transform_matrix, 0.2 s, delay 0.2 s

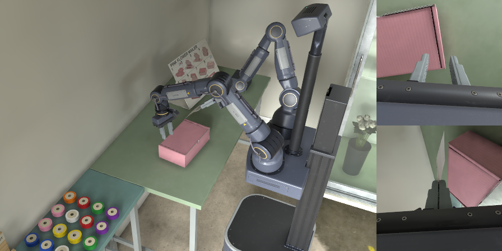R 478 -36 193, 72 46 -52, -60 3 -80, 0. L 546 233 170, -17 1 -99, 32 95 -4, 36. Base. Camera -202 1563 1408, 34 -71 -61, -90 -44 1
right matrix: 0.349 -0.599 0.721 0.478 -0.889 0.032 0.457 -0.036 -0.297 -0.800 -0.521 0.193; gripper: 0.000
left matrix: -0.931 0.323 -0.170 0.546 0.326 0.945 0.013 0.233 0.165 -0.043 -0.985 0.170; gripper: 0.036
base: 0.000 0.000 0.000

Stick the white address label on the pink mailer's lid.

right matrix: 0.330 -0.611 0.720 0.490 -0.893 0.045 0.448 0.064 -0.306 -0.791 -0.531 0.187
left matrix: -0.931 0.323 -0.170 0.546 0.325 0.945 0.013 0.234 0.165 -0.043 -0.985 0.170
